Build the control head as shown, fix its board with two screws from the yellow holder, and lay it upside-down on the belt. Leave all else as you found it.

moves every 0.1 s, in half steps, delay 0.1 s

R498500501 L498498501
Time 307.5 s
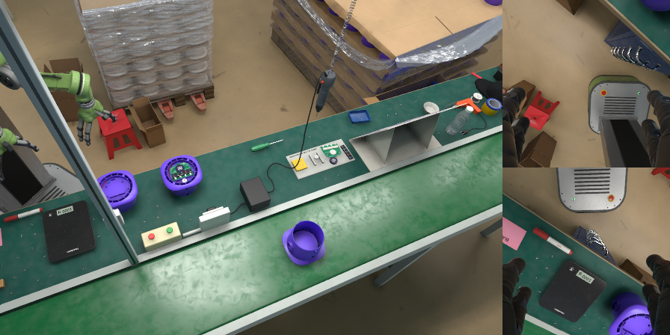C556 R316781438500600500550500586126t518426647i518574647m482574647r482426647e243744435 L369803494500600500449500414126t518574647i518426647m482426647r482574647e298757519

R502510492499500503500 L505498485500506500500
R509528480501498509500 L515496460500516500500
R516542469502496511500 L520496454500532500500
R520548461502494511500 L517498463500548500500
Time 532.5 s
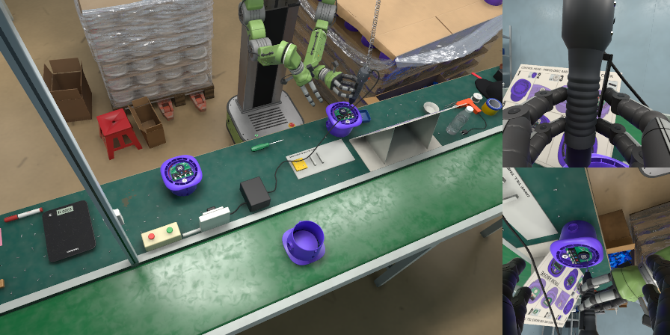C556 R590782547559580508484501599126t518426647i518574647m482574647r482426647e533778599 L639789554569484430428495431036t519525651i518473649m482472646r482516646e614774669

hold
hold
hold
hold
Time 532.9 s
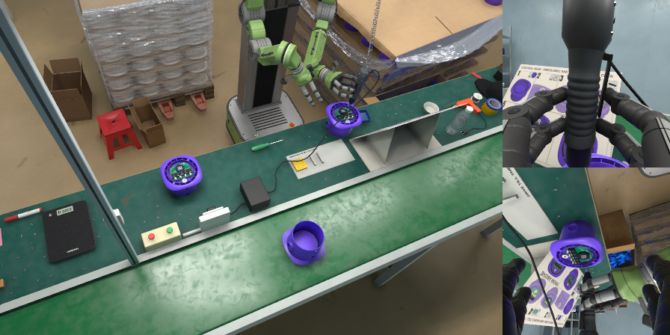C556 R590782547559580508484501599126t518426647i518574647m482574647r482426647e533778599 L639789554569484430428495431036t519525651i518473649m482472646r482516646e614774669

hold
hold
hold
hold
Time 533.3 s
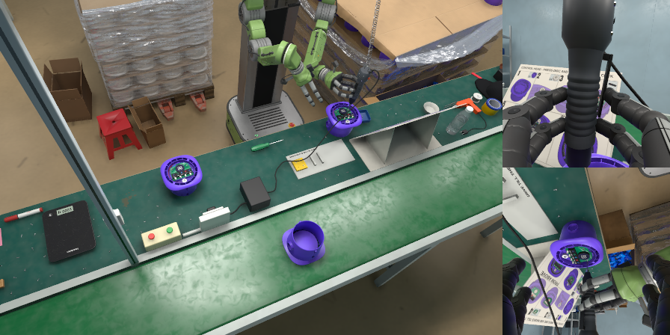C556 R590782547559580508484501599126t518426647i518574647m482574647r482426647e533778599 L639789554569484430428495431036t519525651i518473649m482472646r482516646e614774669

hold
hold
hold
R501494502 L502498503
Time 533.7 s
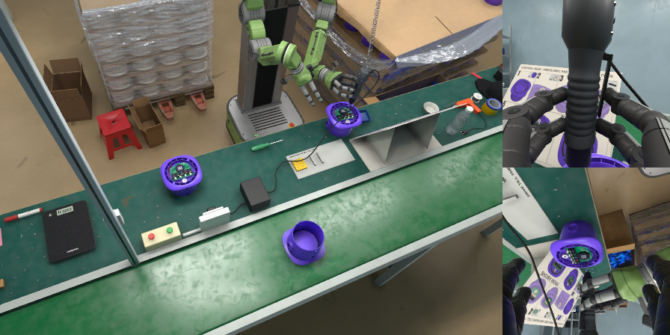C556 R590782547559580508484501599126t518426647i518574647m482574647r482426647e533778599 L639789554569484430428495431036t519525651i518473649m482472646r482516646e614774669

R501490502 L502494503e499492498
hold
hold
hold
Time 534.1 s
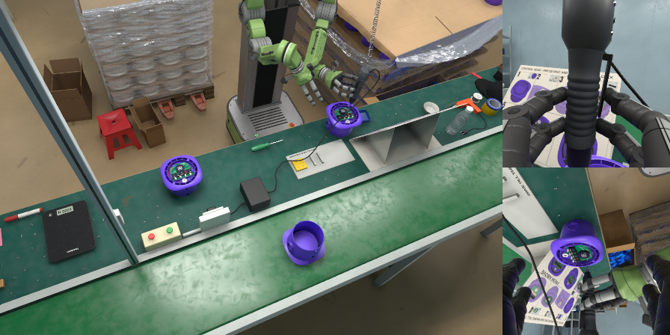C556 R590781546559580509484501599126t518426647i518574647m482574647r482426647e533776599 L639788554569484430428495431036t519525651i518473649m482472646r482516646e614773669

hold
hold
hold
hold
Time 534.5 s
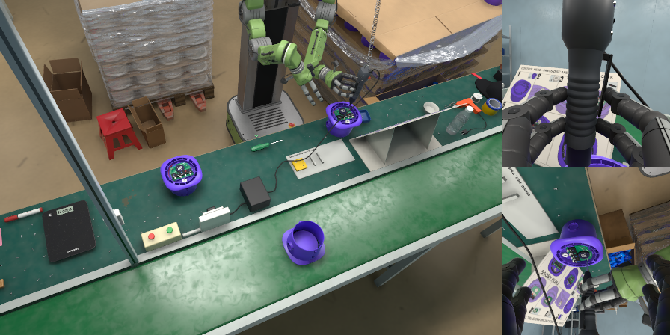C556 R590781546559580508484501599126t518426647i518574647m482574647r482426647e533776599 L639788554569484430428495431036t519525651i518473649m482472646r482516646e614773669

hold
hold
hold
hold
